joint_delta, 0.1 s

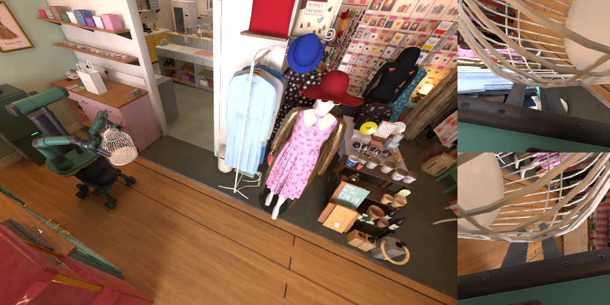R joints 37 22 60 73 143 -35 -70, 708 -138 625, 87 11 -48, 47 8 88, 22. L joints 41 40 95 76 95 -60 -41, 694 113 626, 88 -1 -48, -48 3 -88, 23. Torso joints 370. Base. Camera 1895 -808 1675, -16 69 -70, 96 28 5

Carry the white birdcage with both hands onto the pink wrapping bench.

R487494497503497503517499 L493498503502502504508499 B497506512
